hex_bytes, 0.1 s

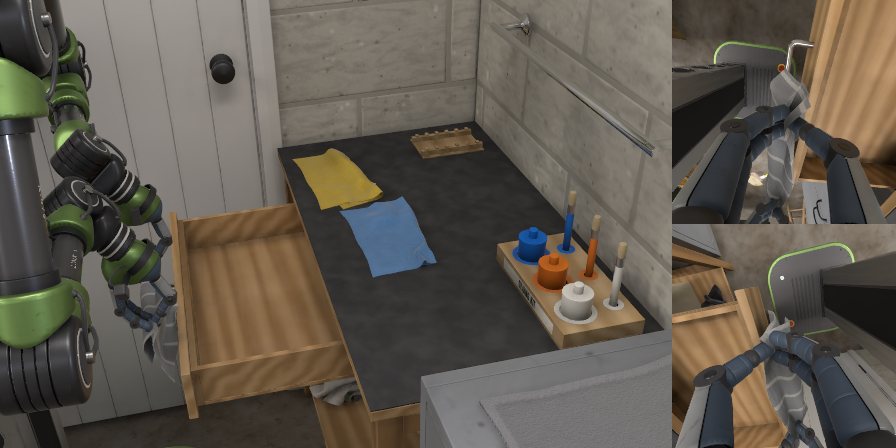R -354 803 1014, 0 100 0, -99 0 -12, 0, tips 0 -19 143, 12 -7 143, -12 -7 143. L -385 802 1188, 0 100 0, 97 0 25, 0, tips 0 11 146, 12 -3 147, -12 -2 147. Base. Camera 1649, -2 53 85, 100 5 0

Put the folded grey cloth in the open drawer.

7F07CC851800800800FFF800800800800800800800800800805835849800800800FFF800800800800800800800800800800800800
